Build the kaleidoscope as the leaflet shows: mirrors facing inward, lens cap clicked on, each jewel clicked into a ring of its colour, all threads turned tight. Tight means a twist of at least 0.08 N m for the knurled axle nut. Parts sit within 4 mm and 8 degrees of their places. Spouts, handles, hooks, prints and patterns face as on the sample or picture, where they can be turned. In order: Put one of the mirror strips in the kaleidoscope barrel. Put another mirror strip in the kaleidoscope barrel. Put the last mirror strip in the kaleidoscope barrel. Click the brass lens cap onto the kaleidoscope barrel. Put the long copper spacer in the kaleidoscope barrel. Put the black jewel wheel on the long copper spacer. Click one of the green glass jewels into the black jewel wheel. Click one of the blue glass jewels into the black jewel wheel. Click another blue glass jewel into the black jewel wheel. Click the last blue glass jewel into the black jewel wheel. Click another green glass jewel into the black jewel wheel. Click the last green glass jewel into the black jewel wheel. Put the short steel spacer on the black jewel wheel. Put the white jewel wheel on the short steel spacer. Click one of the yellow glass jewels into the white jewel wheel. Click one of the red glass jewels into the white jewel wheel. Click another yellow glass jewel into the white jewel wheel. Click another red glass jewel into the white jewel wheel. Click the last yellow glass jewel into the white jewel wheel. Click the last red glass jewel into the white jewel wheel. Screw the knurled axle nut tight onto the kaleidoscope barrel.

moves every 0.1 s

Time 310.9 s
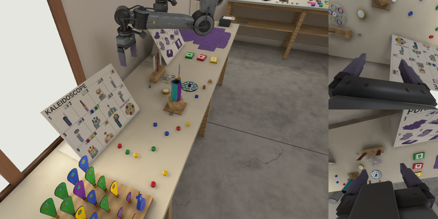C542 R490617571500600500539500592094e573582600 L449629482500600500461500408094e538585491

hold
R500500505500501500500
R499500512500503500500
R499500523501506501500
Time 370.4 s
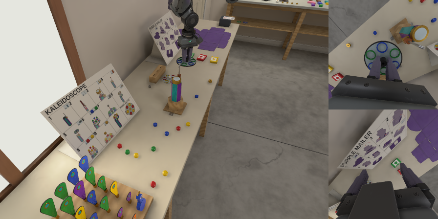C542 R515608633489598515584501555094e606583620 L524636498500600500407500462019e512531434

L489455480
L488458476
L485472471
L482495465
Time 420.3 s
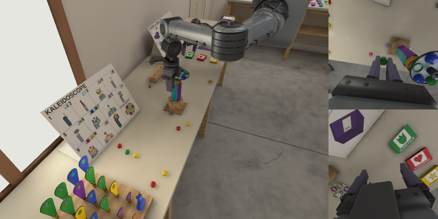C542 R539678600489598515584501555094e630652587 L502649451500600500539500592021e540564391

L516478543e480474525
L515480540e482474526
L511488530e487479521
L507496519e492488514
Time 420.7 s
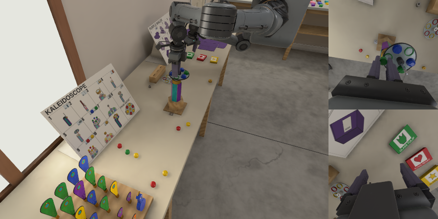C542 R539678600489598515584501555094e630652587 L509641467500600500539500592021e532553401

L504501509
L501502502500501500500
L499502500
hold
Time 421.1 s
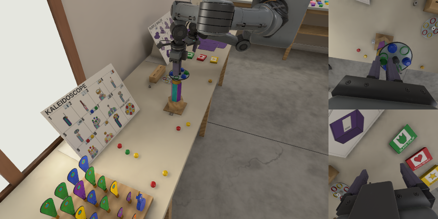C542 R539678600489598515584501555094e630652587 L510641470500600500540500592021e531552403

hold
hold
L500505501
L499509501
L499510501
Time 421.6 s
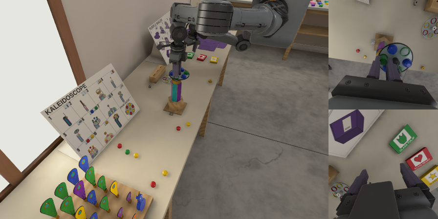C542 R539678600489598515584501555094e630652587 L510643470500600500540500592021e530553404

L499508500
L500507500
L502506499
L502506499
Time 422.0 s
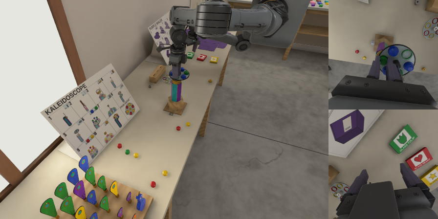C542 R539678600489598515584501555094e630652587 L509646470500600500540500592021e530554404

L503508499
L503508499
hold
hold
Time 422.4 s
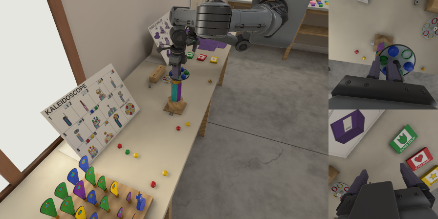C542 R539678600489598515584501555094e630652587 L509646470500600501540499592021e530554403

L503503499
L502500499499500500510
L502500499499500500509
hold
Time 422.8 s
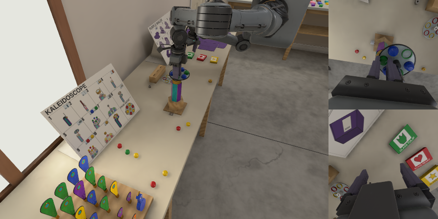C542 R539678600489598515584501555094e630652587 L510646470500600500539500592025e530554403

hold
L500499500
L498492498
L495485494500499500509
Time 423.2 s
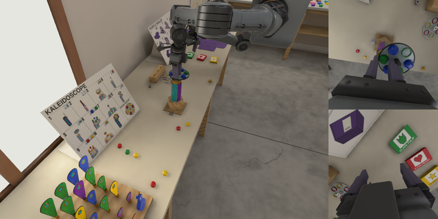C542 R539678600489598515584501555094e630652587 L509644469500600500539500592030e531554403

L487485481501497501500
L478487469501495502500
L473490461500494502500e518504479
L471492460500493502500
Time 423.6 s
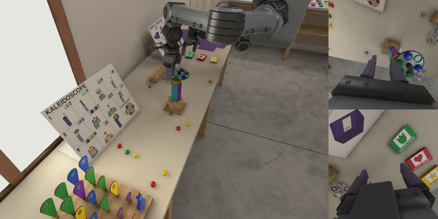C542 R539678600489598515584501555094e630652587 L499638455497600501532500595039e537555395

L471499460501493502500
L472508459501493502500
L473518460500493503500
L474525464500493503500
